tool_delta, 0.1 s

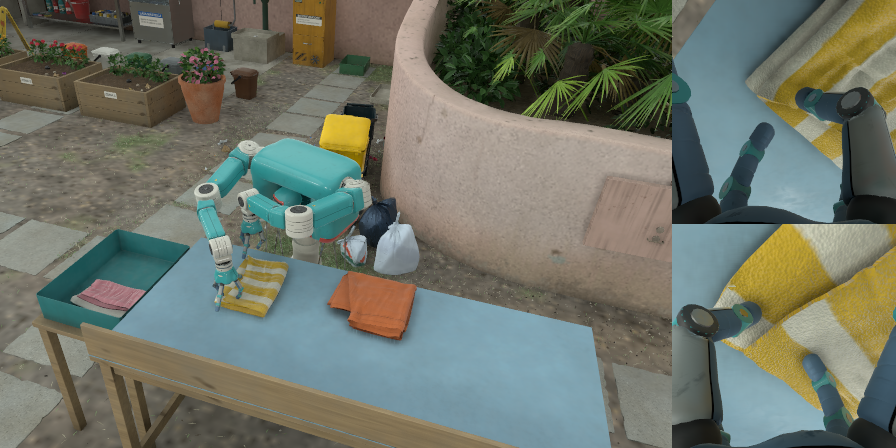R -326 1266 1454, 9 100 -2, 96 -9 -27, 47, tips 0 -30 123, 96 0 108, 0 31 123, -96 0 109. L -269 1201 1682, 3 100 0, 96 -3 -26, 27, tips 0 20 123, 93 0 111, 0 -20 123, -90 0 114. Base. Camera 2095, 3 54 84, 100 -5 0

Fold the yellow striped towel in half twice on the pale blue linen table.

R500501500500500500497t500503500i500500500m500497500r500500500 L500500500500500500499t500500500i503500497m500500500r496500497 B500500500
